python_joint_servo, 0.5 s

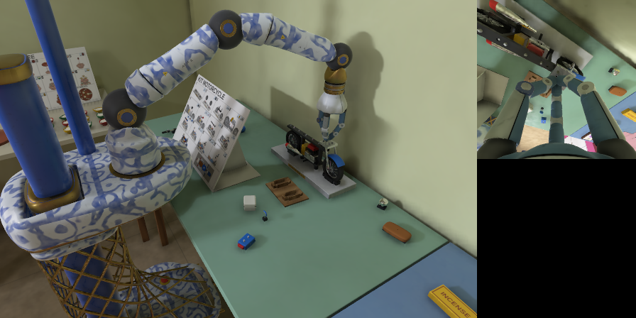R joints 7 53 -20 61 16 69 65, 633 -174 170, -1 -1 -100, -1 -100 1, 0, tips 0 -8 147, 7 4 147, -6 4 148. Torso joints 573. Base. Camera -48 -833 674, 40 74 -54, 87 -49 -3
arm.servo_j([0.124, 0.930, -0.341, 1.057, 0.283, 1.202, 1.140])
arm.gripper.move(0.000)
arm.move_thumb(0.000, -0.008, 0.147)
arm.move_index(0.007, 0.004, 0.147)
arm.move_middle(-0.006, 0.004, 0.148)
torso.move(0.573)
base.move(0.000, 0.000, 0.000)

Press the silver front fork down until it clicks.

arm.servo_j([0.129, 0.953, -0.337, 1.059, 0.287, 1.179, 1.136])
arm.move_thumb(0.000, -0.003, 0.145)
arm.move_index(0.000, 0.000, 0.144)
arm.move_middle(0.001, -0.001, 0.144)
